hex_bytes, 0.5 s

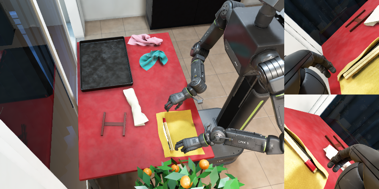R 176 1104 709, -27 96 -10, -90 -29 -32, 44, tips 13 11 104, 20 67 105, 5 68 105, -8 34 55, -18 33 50. L 212 1104 473, -29 96 -3, 95 30 11, 45, tips 13 -10 104, 20 -68 105, 5 -68 105, -8 -34 55, -18 -33 50. Base. Camera 1161, 1 81 59, 100 -1 0

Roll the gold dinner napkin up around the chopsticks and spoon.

80F7D27F58408117C373C8008008008008008008008008008008008008008008008038377F07B680480870D800800800800800800800800800800800800800800800800800800
